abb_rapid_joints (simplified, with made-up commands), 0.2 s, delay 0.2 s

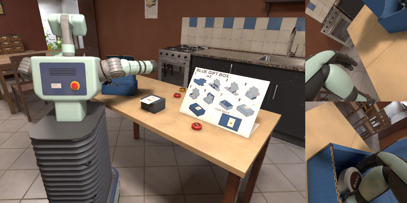R joints 71 66 -63 140 67 -91 86, 442 -133 60, 12 -13 -99, 86 51 3, 50, tips 13 8 104, 17 70 105, 4 70 106. L joints 66 50 -37 118 84 -99 59, 529 105 122, 9 6 -99, -79 61 -4, 75, tips 13 4 104, 18 -83 105, 3 -83 105. Torso joints 169. Base. Camera -957 -437 545, 91 -2 -41, -2 -100 1
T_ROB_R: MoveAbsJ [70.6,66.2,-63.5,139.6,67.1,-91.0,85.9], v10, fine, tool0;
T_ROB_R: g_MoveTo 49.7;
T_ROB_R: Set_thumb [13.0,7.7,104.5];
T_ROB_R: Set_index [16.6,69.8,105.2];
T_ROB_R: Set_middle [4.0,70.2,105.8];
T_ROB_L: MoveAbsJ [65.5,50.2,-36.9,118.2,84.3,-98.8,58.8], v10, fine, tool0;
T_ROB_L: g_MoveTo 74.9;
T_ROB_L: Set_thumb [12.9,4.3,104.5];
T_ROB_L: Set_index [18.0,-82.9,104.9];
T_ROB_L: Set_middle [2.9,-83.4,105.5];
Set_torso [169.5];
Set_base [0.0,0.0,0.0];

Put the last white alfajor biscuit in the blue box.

T_ROB_R: MoveAbsJ [65.3,63.2,-66.1,137.4,58.3,-89.5,85.5], v150, fine, tool0;
T_ROB_R: g_MoveTo 34.7;
T_ROB_R: Set_thumb [14.0,24.6,102.6];
T_ROB_R: Set_index [16.0,58.6,104.3];
T_ROB_R: Set_middle [4.5,64.0,105.1];
T_ROB_L: g_MoveTo 75.3;
T_ROB_L: Set_thumb [12.8,5.2,104.5];
T_ROB_L: Set_index [18.0,-83.1,104.9];
T_ROB_L: Set_middle [2.9,-83.5,105.5];
Set_base [0.0,-0.1,0.0];
